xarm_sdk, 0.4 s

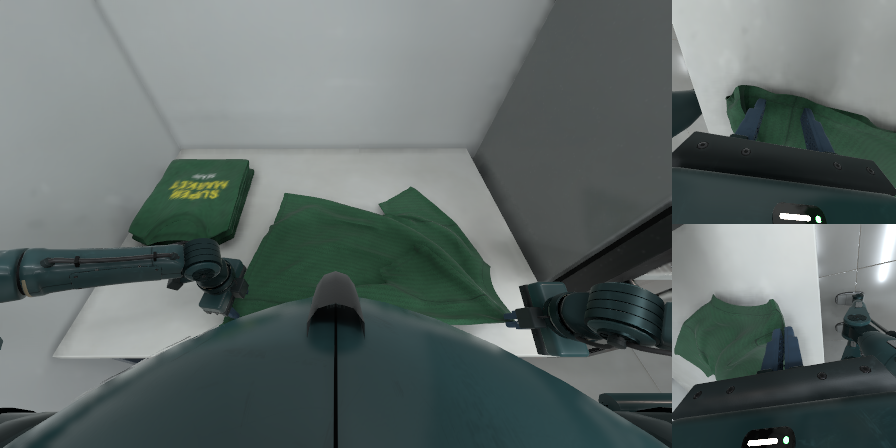R 261 -356 898, 25 0 -97, -97 0 -25, 4. L 330 237 815, 0 -1 -100, 99 -14 0, 50. Base. Head 0 52. Camera 104 0 1414, 62 0 -79, 0 -100 0
right.set_servo_cartesian([261.1, -356.5, 897.5, -165.3, 0.2, -89.9])
right.set_gripper_position(32)
left.set_servo_cartesian([329.9, 237.3, 814.7, 179.8, 0.4, 81.8])
left.set_gripper_position(387)
base.move(0.0, 0.0, 0.0)
head.move(0.0, 52.0)

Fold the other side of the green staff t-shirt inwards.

right.set_servo_cartesian([248.8, -361.3, 860.8, -167.1, 0.1, -89.9])
right.set_gripper_position(51)
left.set_servo_cartesian([329.8, 237.2, 812.8, 179.7, 0.5, 81.8])
base.move(0.0, -0.1, 0.0)
